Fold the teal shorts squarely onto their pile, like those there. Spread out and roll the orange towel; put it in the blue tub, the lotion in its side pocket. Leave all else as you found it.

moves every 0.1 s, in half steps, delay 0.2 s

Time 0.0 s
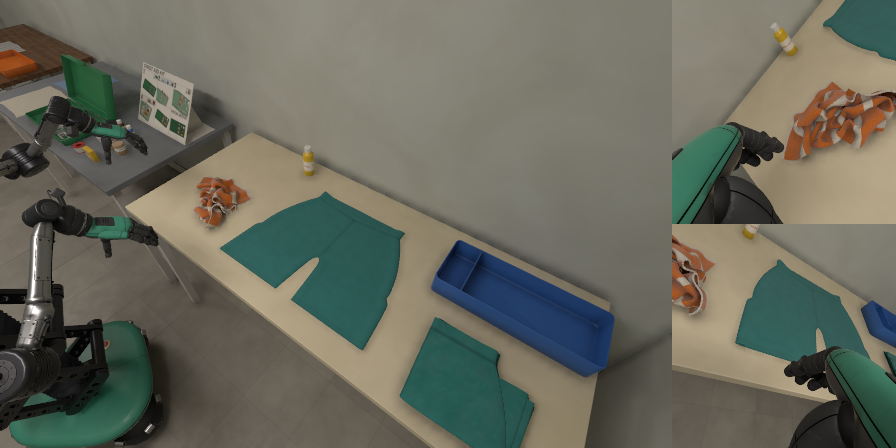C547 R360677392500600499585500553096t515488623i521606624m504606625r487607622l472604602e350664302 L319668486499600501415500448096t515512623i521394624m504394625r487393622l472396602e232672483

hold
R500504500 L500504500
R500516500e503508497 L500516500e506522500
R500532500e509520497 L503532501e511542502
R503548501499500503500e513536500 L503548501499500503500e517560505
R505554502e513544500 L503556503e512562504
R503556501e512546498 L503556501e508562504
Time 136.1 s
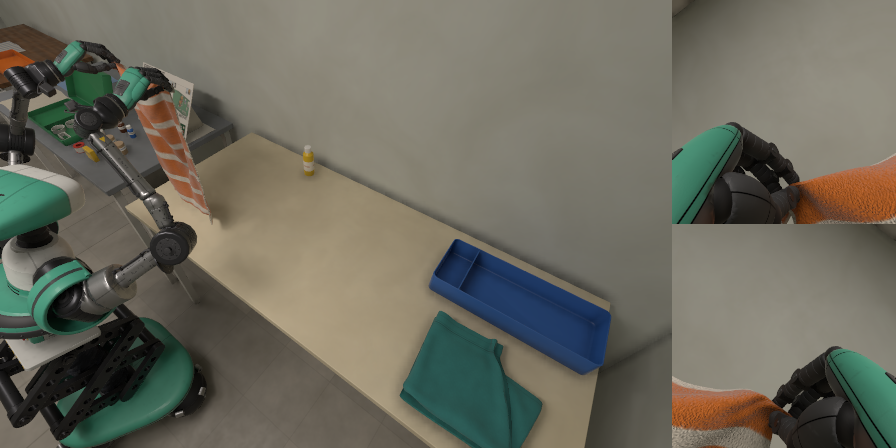C547 R385598466540551576523414545000t518546621i521562627m501557625r487550622l472552609e399662383 L334597502560551562465586463000t519453621i523438627m504445624r488449622l473447609e237651483

hold
hold
hold
hold
hold
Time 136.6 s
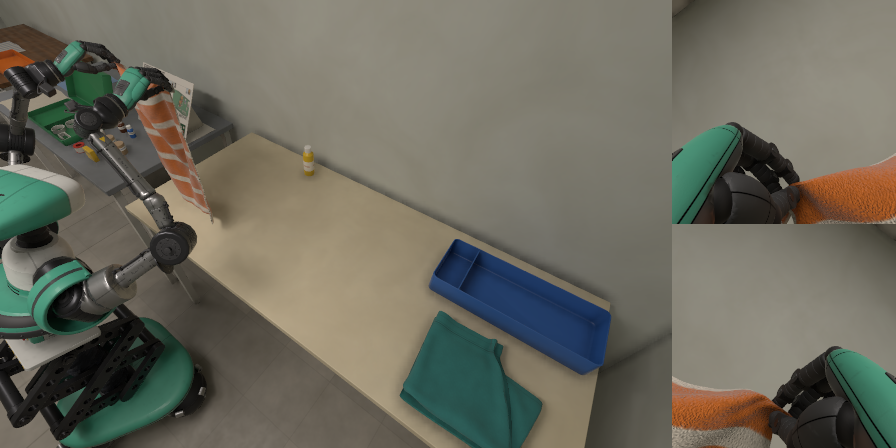C547 R385598466540551576523414545000t518546621i521562627m501557625r487550622l472552609e399662383 L334597502560551562465586463000t519453621i523438627m504445624r488449622l473447609e237651483

hold
hold
hold
hold
hold
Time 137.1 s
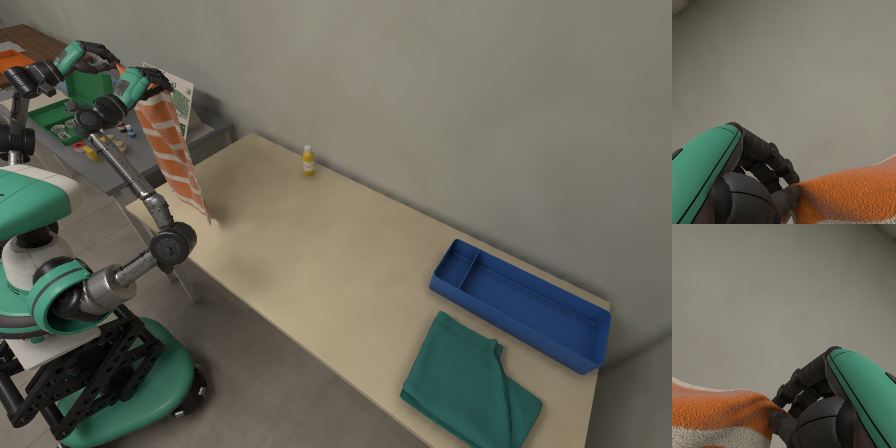C547 R385598466540551576523414545000t518546621i521562627m501557625r487550622l472552609e399662383 L334597502560551562465586463000t519453621i523438627m504445624r488449622l473447609e237651483

hold
hold
hold
hold
hold
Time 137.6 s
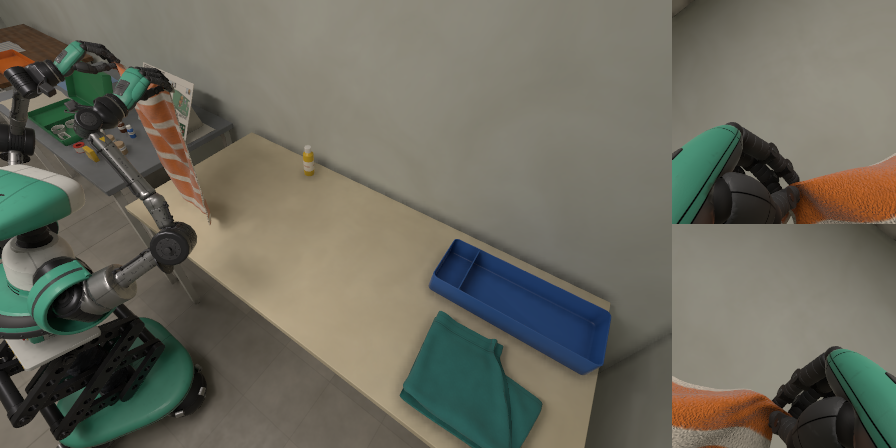C547 R385598466540551576523414545000t518546621i521562627m501557625r487550622l472552609e399662383 L334597502560551562465586463000t519453621i523438627m504445624r488449622l473447609e237651483

hold
hold
B500498500
B499494500
B497488500
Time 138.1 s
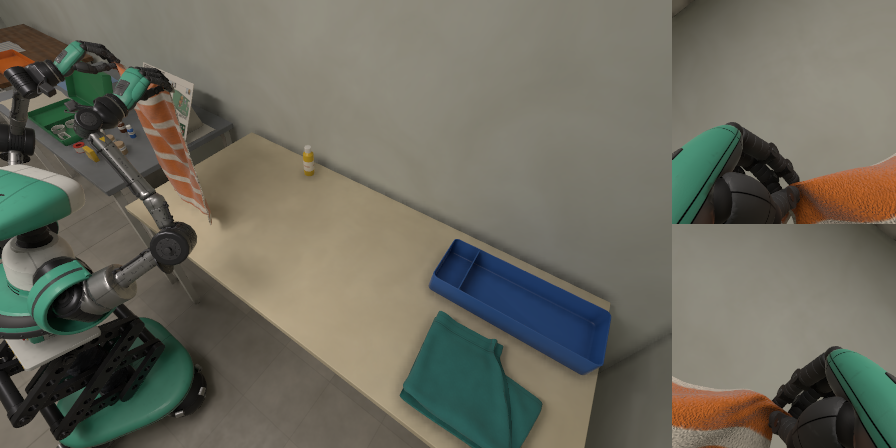C547 R385598466541551576523414545000t518546621i521562627m501557625r487550622l472552609e399662382 L334597502560551562465586463000t519453621i523438627m504445624r488449622l473447609e237651483

L502498495 B496482500
B495475500
B494469500
B493464500
B492459500
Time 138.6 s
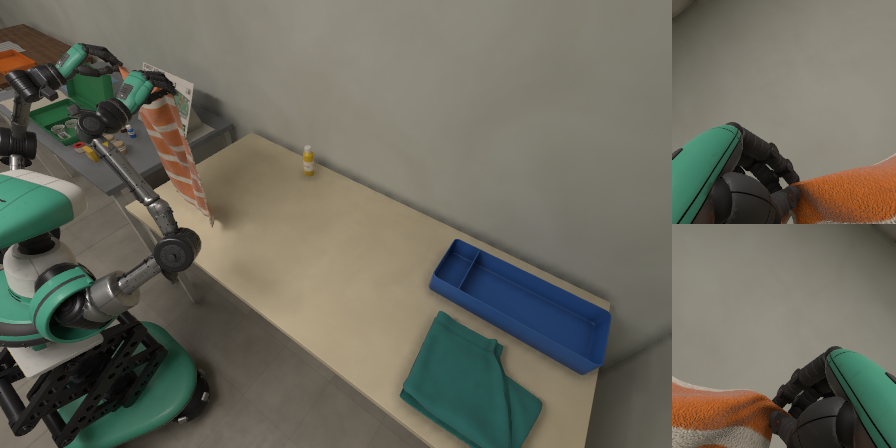C547 R392598458541551576523414545000t518546621i521562627m501557625r487550622l472552609e406662374 L341597495560551562465586463000t519453621i523438627m504445624r488449622l473447609e244652475

B491453500
B490449500
B489445499
B489442499
B488439500
